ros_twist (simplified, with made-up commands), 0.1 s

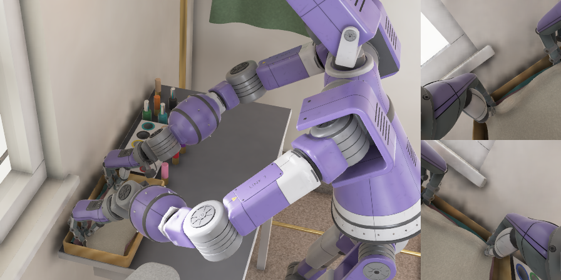R 607 34 40, 20 0 -98, 98 0 20, 0, tips 15 38 126, 20 51 126, 4 52 127, -13 47 122. L 610 215 41, 21 0 -98, -98 0 -21, 0, tips 12 -41 122, 19 -52 126, 4 -55 124, -13 -47 122. Base. Camera 66 1254 1281, 17 -76 -63, -97 -25 4

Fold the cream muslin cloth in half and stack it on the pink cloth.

right_twist: {linear: {x: 0.000, y: 0.000, z: 0.000}, angular: {x: 0.00, y: 0.00, z: 0.00}}
right_gripper: {position: 0.000}
right_thumb: {thumb_x: 0.000, thumb_y: 0.000, thumb_z: 0.000}
right_index: {index_x: 0.000, index_y: 0.000, index_z: 0.000}
right_middle: {middle_x: 0.000, middle_y: 0.000, middle_z: 0.000}
right_ring: {ring_x: 0.000, ring_y: 0.000, ring_z: 0.000}
left_twist: {linear: {x: 0.000, y: 0.000, z: 0.000}, angular: {x: 0.00, y: 0.00, z: 0.00}}
left_gripper: {position: 0.000}
left_thumb: {thumb_x: 0.000, thumb_y: 0.000, thumb_z: 0.000}
left_index: {index_x: 0.000, index_y: 0.000, index_z: 0.000}
left_middle: {middle_x: 0.000, middle_y: 0.000, middle_z: 0.000}
left_ring: {ring_x: 0.000, ring_y: 0.000, ring_z: 0.000}
cmd_vel: {linear: {x: 0.000, y: 0.000}, angular: {z: 0.00}}
